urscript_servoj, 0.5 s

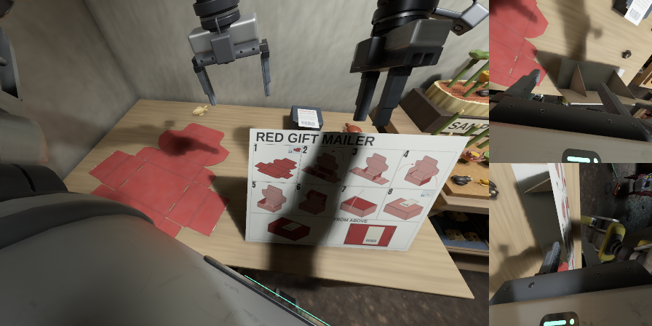R joints 122 2 -123 62 -37 108 -71, 428 -61 300, -42 -20 -88, -77 -43 47, 40. L joints 126 55 -109 111 -64 82 -102, 404 192 293, 7 -20 -98, 39 -89 21, 110. Torso joints 413. Base. Head 26 52. Camera 107 34 479, 55 27 -79, 44 -90 0
servoj([2.1234, 0.0419, -2.1459, 1.0854, -0.6442, 1.8791, -1.2369]) # right
rq_move(163) # right
servoj([2.2014, 0.9556, -1.8951, 1.9438, -1.1115, 1.4282, -1.7886]) # left
rq_move(0) # left
set_torso([0.413])
set_base([0.000, 0.000, 0.0000])
set_head([0.4570, 0.9059])

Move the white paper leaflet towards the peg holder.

servoj([2.0521, -0.0375, -2.1686, 0.9088, -0.6278, 1.9440, -1.2019]) # right
servoj([2.2003, 0.9876, -1.9022, 1.9741, -1.1301, 1.4112, -1.7557]) # left
set_base([0.000, 0.000, 0.0003])
